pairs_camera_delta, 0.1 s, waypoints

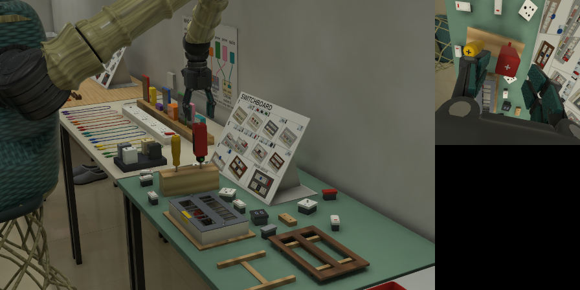R -60 -104 1935, 2 95 33, 95 -12 28, 64. Base. Camera 789, -2 -95 -32

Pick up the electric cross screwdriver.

position x=+1 y=+40 z=+14 rotation rx=+0.1 ry=+0.0 rz=-0.1 grip=+1 | base forward=+0 left=+0 turn_left=+0.0
